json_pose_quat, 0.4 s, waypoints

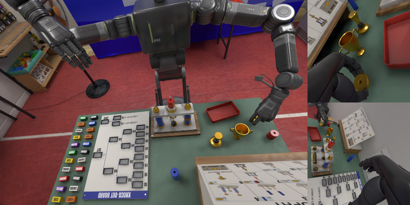R 399 -292 1370, 0 0 -100, 64 77 0, 96, tips 15 -12 123, 21 106 124, 4 106 125, -13 107 122, -28 104 102. L 454 424 905, 0 0 -100, -71 70 0, 35, tips 15 -20 124, 24 -69 125, 6 -70 125, -11 -43 56, -22 -42 51. Base. Camera 828 28 1641, -59 -15 -80, -1 98 -18
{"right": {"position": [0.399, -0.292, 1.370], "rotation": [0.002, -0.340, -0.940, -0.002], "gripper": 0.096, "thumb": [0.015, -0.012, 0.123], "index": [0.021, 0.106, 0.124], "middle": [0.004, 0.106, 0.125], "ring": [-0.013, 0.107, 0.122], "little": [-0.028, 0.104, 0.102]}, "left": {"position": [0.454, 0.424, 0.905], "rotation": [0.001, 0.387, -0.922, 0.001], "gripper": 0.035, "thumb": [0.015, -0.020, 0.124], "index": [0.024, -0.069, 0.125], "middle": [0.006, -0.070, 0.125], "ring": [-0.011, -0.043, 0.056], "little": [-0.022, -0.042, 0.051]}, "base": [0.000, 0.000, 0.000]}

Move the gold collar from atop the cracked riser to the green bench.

{"right": {"position": [0.399, -0.293, 1.370]}, "left": {"position": [0.454, 0.427, 0.884], "rotation": [-0.002, 0.386, -0.922, -0.001], "gripper": 0.020, "thumb": [0.017, -0.040, 0.119], "index": [0.023, -0.058, 0.122], "middle": [0.005, -0.061, 0.122], "ring": [-0.010, -0.043, 0.056], "little": [-0.021, -0.041, 0.052]}}
